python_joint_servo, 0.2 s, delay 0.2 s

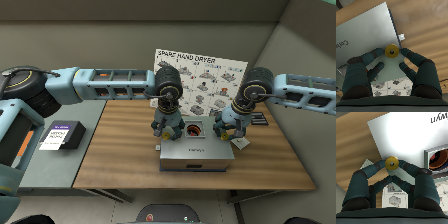R joints 111 62 -114 125 -84 79 167, 389 -213 959, 0 1 -100, 28 96 1, 21, tips 19 -18 130, 19 19 131, -19 5 126, -19 -4 126. L joints 92 20 -93 106 -88 87 155, 388 1 960, 0 0 -100, 36 93 0, 36, tips 19 26 131, 19 -26 131, -19 -25 131, -19 25 131. Torso joints 698. Base. Camera 129 1 1393, 63 0 -77, 1 -100 0
right.servo_j([1.944, 1.074, -1.995, 2.185, -1.473, 1.385, 2.921])
right.gripper.move(0.021)
right.move_thumb(0.019, -0.018, 0.130)
right.move_index(0.019, 0.019, 0.131)
right.move_middle(-0.019, 0.005, 0.126)
right.move_ring(-0.019, -0.004, 0.126)
left.servo_j([1.609, 0.344, -1.622, 1.847, -1.544, 1.526, 2.704])
left.gripper.move(0.036)
left.move_thumb(0.019, 0.026, 0.131)
left.move_index(0.019, -0.026, 0.131)
left.move_middle(-0.019, -0.025, 0.131)
left.move_ring(-0.019, 0.025, 0.131)
torso.move(0.698)
base.move(0.000, 0.000, 0.000)

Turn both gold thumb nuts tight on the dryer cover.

right.servo_j([1.928, 1.041, -1.974, 2.180, -1.478, 1.396, 2.572])
right.gripper.move(0.028)
right.move_thumb(0.019, -0.023, 0.130)
right.move_index(0.019, 0.024, 0.131)
right.move_middle(-0.019, 0.010, 0.126)
right.move_ring(-0.019, -0.009, 0.126)
left.servo_j([1.611, 0.355, -1.623, 1.856, -1.548, 1.525, 2.878])
left.gripper.move(0.035)
left.move_middle(-0.019, -0.026, 0.131)
left.move_ring(-0.019, 0.026, 0.131)
